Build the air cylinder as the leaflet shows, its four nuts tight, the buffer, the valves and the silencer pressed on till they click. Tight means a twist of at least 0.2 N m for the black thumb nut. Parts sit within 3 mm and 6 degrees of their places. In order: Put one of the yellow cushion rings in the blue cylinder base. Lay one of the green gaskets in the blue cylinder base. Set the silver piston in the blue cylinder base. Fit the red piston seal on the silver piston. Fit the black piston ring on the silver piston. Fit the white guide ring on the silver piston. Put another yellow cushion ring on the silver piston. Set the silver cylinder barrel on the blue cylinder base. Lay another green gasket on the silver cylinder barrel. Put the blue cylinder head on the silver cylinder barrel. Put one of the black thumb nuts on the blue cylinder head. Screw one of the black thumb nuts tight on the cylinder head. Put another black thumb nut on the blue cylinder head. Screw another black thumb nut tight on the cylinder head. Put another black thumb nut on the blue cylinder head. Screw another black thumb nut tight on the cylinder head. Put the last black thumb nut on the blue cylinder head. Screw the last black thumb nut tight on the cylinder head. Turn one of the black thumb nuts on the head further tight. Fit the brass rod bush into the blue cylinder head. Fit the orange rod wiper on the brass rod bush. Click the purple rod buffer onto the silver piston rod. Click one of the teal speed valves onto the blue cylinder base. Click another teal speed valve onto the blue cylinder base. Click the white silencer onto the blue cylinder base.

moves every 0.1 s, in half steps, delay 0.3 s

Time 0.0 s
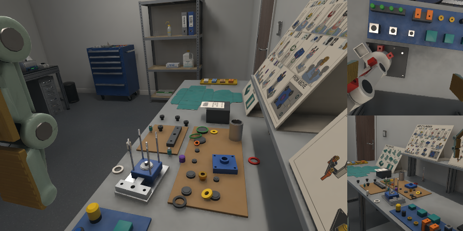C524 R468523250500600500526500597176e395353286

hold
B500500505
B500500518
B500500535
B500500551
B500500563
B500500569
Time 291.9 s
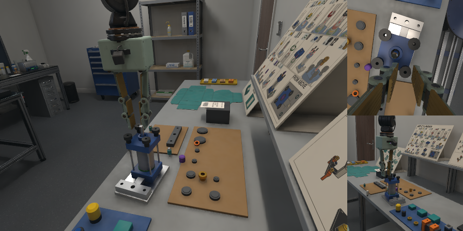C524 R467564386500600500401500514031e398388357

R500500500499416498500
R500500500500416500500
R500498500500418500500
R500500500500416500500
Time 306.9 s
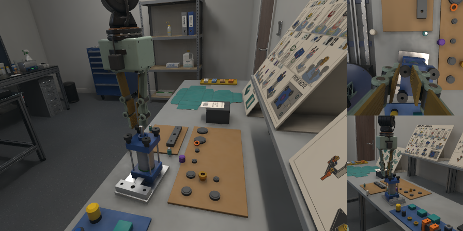C524 R467564385500600500588500453024e398388357

hold
hold
R500498500500500500500
hold
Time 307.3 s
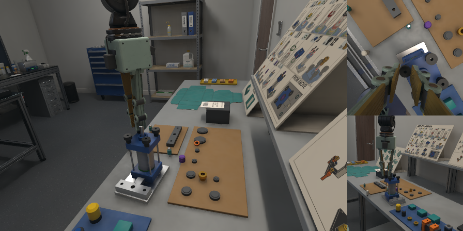C524 R467564386500600500556500417024e398388357

hold
R500498500500500500514
R500498500500500500507
hold
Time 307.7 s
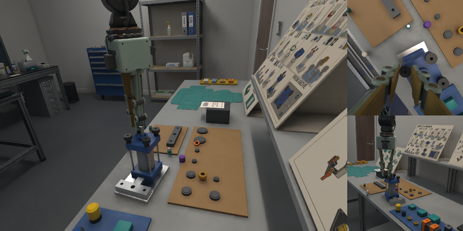C524 R467564385500600500555500416024e398388357

hold
hold
hold
R500500500500494500500
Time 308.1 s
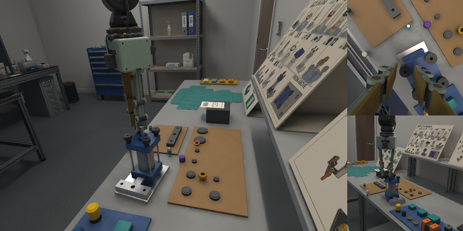C524 R467564386500600500555500416036e398388357

R500500500500466500500
R500500500500436500500
R500500500500418500500
R500500500500414500500
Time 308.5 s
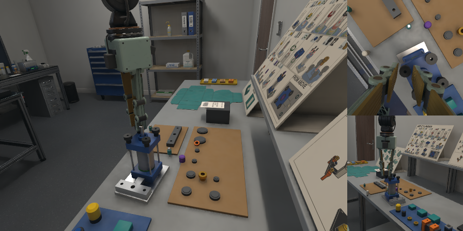C524 R467564386500600500558500419031e398388357

R500500500500416500500
R500500500500416500500
R500500500500416500500
R500500500500416500500
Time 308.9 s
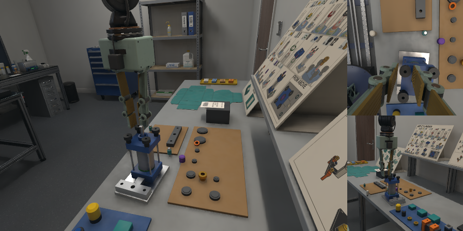C524 R467564385500600500593500464031e398388357

R500500500500416500500
R500500500500416500500
R500500500500416500500
R500500500500416500500
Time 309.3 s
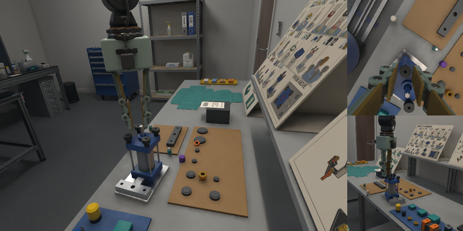C524 R467564385500600500597500525031e398388357

R500500500500416500500
R500500500500416500500
R500500500500416500500
R500500500500416500500
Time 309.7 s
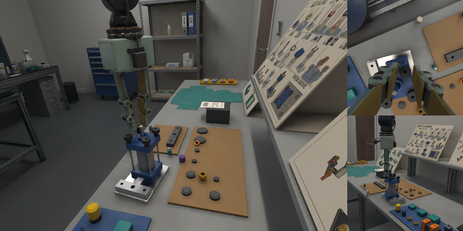C524 R467564385500600500565500576031e398388357

R500500500500416500500
R500500500500416500500
R500500500500416500500
R500500500500416500500
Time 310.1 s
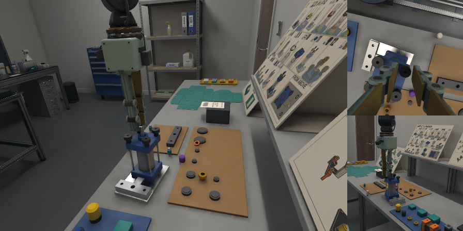C524 R467564385500600500509500600031e398388357

R500500500500416500500
R500500500500418500500
R500500500500418500500
R500500500500416500500
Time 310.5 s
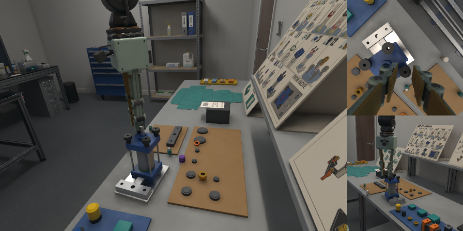C524 R467564386500600500450500587031e398388357

R500500500500416500500
R500500500500416500500
R500500500500416500500
R500500500500416500500
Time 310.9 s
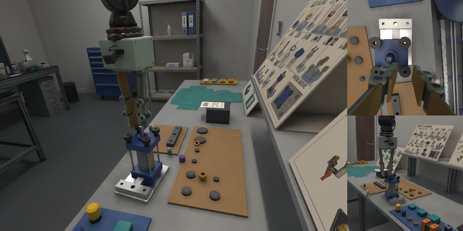C524 R467564386500600500410500543031e398388357

R500500500500416500500
R500500500500416500500
R500500500500416500500
R500500500500416500500
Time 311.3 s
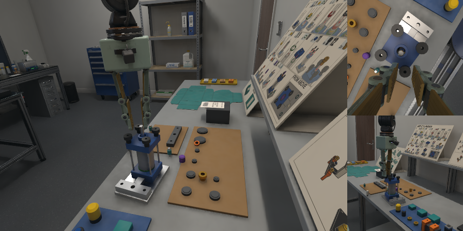C524 R467564386500600500401500483031e398388357

R500500500500416500500
R500500500500416500500
R500500500500416500500
R500500500500416500500
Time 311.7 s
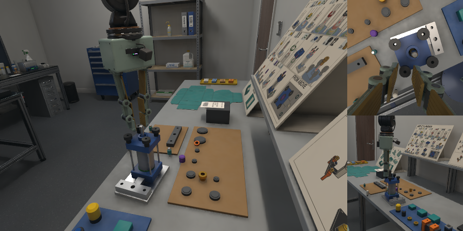C524 R467564386500600500429500429031e398388357

R500500500500416500500
R500500500500418500500
R500500500500438500500
R500500500500470500500
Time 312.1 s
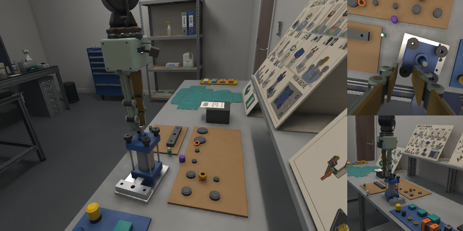C524 R467564386500600500483500401031e398388357

hold
R500500500500502500483
hold
hold
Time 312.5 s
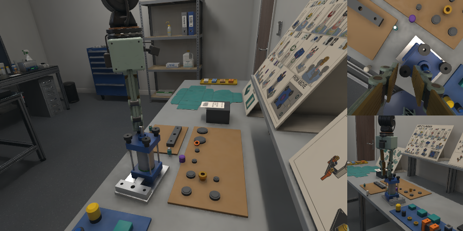C524 R467564386500600500519500402031e398388357

hold
hold
R500500500500520500500
R500500500500554500500
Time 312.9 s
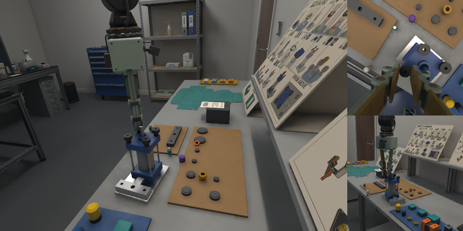C524 R467564386500600500519500402024e398388357

R500500500500578500500
R500500500500584500500
R500500500500584500500
R500500500500584500500
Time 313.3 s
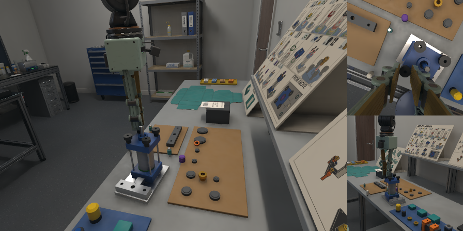C524 R467564386500600500494500400024e398388357

R500500500500584500500
R500500500500584500500
R500500500500584500500
R500500500500584500500
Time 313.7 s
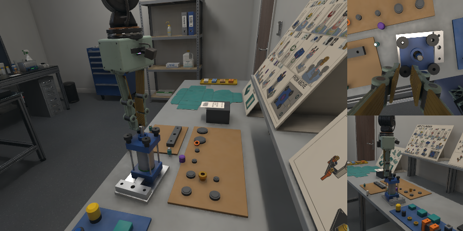C524 R467564386500600500437500422024e398388357

R500500500500584500500
R500500500500584500500
R500500500500584500500
R500500500500584500500
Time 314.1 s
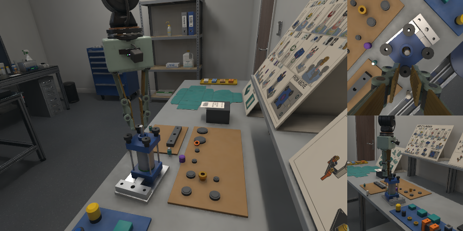C524 R467564386500600500406500465024e398388357

R500500500500584500500
R500500500500584500500
R500500500500584500500
R500500500500584500500
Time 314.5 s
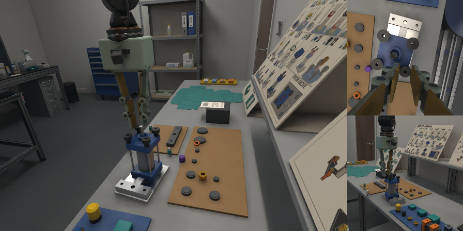C524 R467564386500600500406500533024e398388357

R500500500500584500500
R500500500500584500500
R500500500500584500500
R500500500500584500500
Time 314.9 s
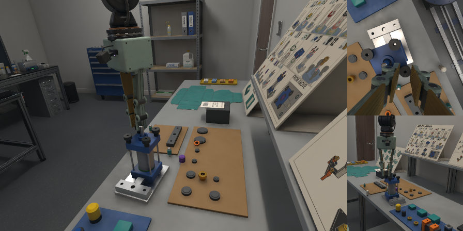C524 R467564386500600500435500576024e398388357

R500500500500584500500
R500498500500584500500
R500498500500584500500
R500498500500586500500
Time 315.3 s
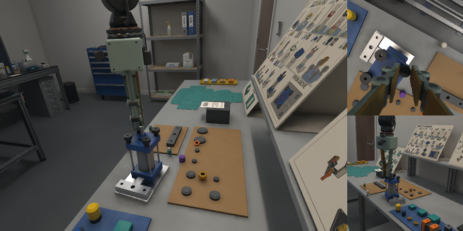C524 R467564386500600500499500600024e398388357

R500498500500586500500
R500498500500584500500
R500498500500584500500
R500498500500584500500
